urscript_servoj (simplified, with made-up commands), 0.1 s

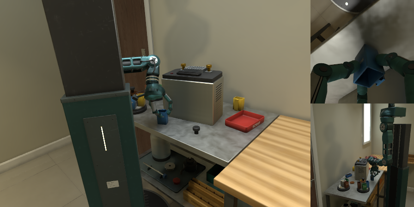R joints 85 -11 98 -34 -99 -54, 39 -245 56, 0 -21 -98, 87 -48 10, 36, tips 0 -13 150, 29 17 152, -29 17 152. Torso joints 842. Base. Camera -878 -137 470, 93 -9 -36, -12 -99 -9
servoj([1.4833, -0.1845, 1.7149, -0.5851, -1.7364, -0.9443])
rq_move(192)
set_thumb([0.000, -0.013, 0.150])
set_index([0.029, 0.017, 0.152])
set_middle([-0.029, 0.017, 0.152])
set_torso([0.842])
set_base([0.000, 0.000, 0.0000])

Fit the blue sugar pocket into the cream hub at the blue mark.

servoj([1.4867, -0.1881, 1.7733, -0.5922, -1.7853, -1.0137])
rq_move(218)
set_thumb([0.000, -0.009, 0.148])
set_index([0.013, 0.008, 0.147])
set_middle([-0.013, 0.007, 0.147])
set_base([0.000, 0.000, 0.0001])
